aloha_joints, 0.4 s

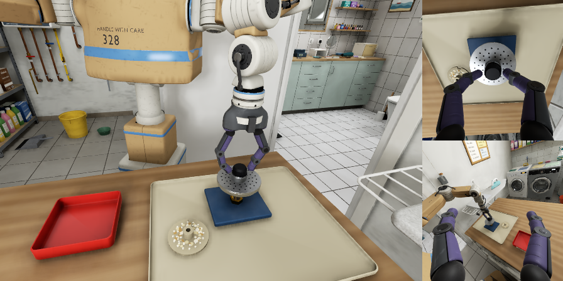R joints 89 34 -38 133 -64 -12 -127, 366 -10 508, 43 88 -21, 83 -47 -31, 126, tips 0 -74 146, 0 74 147. L joints 105 47 -117 82 -74 11 56, 429 414 121, 0 0 -100, -37 93 0, 37, tips 0 27 146, 0 -27 147. Torso joints 541. Base. Camera 830 407 398, -87 -13 -47, -17 99 3
[1.824, 0.823, -2.045, 1.430, -1.295, 0.198, 0.974, 0.30, 0.000, 0.027, 0.146, 0.000, -0.027, 0.147, 1.549, 0.601, -0.664, 2.314, -1.120, -0.203, -2.220, 1.00, 0.000, -0.074, 0.146, 0.000, 0.074, 0.147, 0.541, 0.000, 0.000, 0.000]

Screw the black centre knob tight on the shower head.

[1.819, 0.824, -2.037, 1.427, -1.300, 0.194, 1.831, 0.30, 0.000, 0.027, 0.146, 0.000, -0.026, 0.147, 1.548, 0.601, -0.664, 2.314, -1.119, -0.204, -2.221, 1.00, 0.000, -0.074, 0.146, 0.000, 0.074, 0.147, 0.542, 0.000, 0.000, 0.000]
